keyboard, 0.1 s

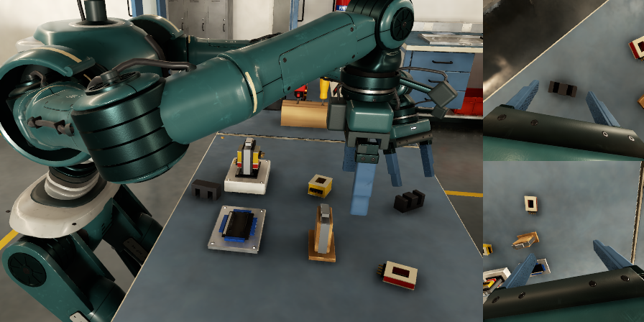R 155 266 495, 0 100 0, -15 0 -99, 110. L 388 428 825, 20 90 -38, -89 0 -46, 91. Base. Camera 505, 0 43 90, 100 -1 0

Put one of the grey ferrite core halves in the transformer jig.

L> f2
